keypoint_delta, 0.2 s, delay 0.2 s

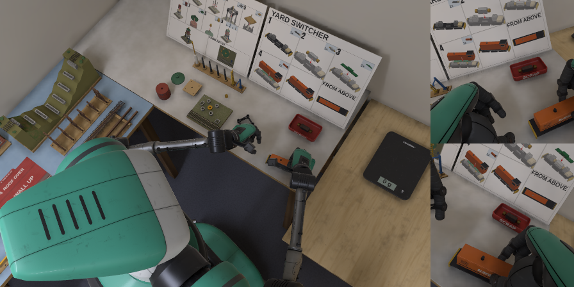R 120 1302 506, -26 95 15, 46 -1 89, 9, tips 16 30 125, 16 63 126, 7 45 62, -10 43 56, -22 42 51. L 6 1267 565, 32 94 -15, -44 0 -90, 14, tips 15 -27 124, 15 -67 125, 7 -44 74, -10 -40 66, -21 -39 59. Base. Camera 1349, -10 90 41, 99 11 0

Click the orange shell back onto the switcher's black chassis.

R500492500498500497502500505t500497500i500502500m500500500r500500500l500500500 L498497501494499487507499512t500510500i500490500m500500500r500500500l499500500 B500500500
